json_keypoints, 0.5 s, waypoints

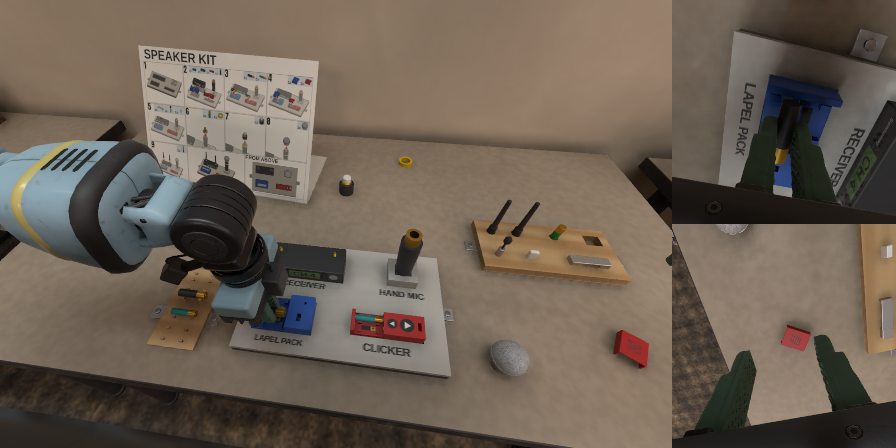R 416 -360 211, 1 0 -100, 100 1 1, 48. L 389 140 56, 0 -9 -100, 100 0 0, 12. Base. Camera 207 10 482, 66 9 -75, 13 -99 0
{"right": {"points": [415.6, -360.4, 331.4, 382.4, -360.7, 211.2, 450.1, -360.0, 211.5]}, "left": {"points": [389.0, 150.5, 175.5, 405.4, 139.8, 56.0, 372.9, 139.6, 56.0]}, "base": [0.0, 0.0, 0.000]}

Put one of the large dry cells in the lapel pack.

{"right": {"points": [415.6, -360.2, 331.4, 382.3, -360.5, 211.2, 450.0, -359.9, 211.6]}, "left": {"points": [388.5, 141.5, 167.5, 399.0, 140.8, 47.5, 378.9, 140.7, 47.4]}, "base": [0.1, -0.1, 0.000]}
